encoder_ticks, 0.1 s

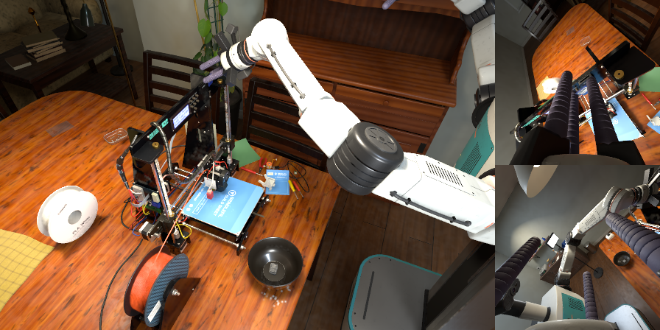R joints 152 68 65 105 14 -57 145, 492 -142 749, 19 98 -7, 98 -19 2, 116. L joints 115 23 81 69 52 69 5, 888 91 511, 82 -5 -58, -31 -88 -37, 28. Torso joints 743. Camera 406 848 1003, 30 -65 -70, -91 -42 0
3781,2825,2788,3246,2205,1398,3695,116,3353,2310,2965,2831,2638,2837,2106,28,743

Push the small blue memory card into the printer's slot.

3781,2825,2788,3246,2206,1398,3695,116,3347,2296,2967,2803,2645,2831,2094,18,743
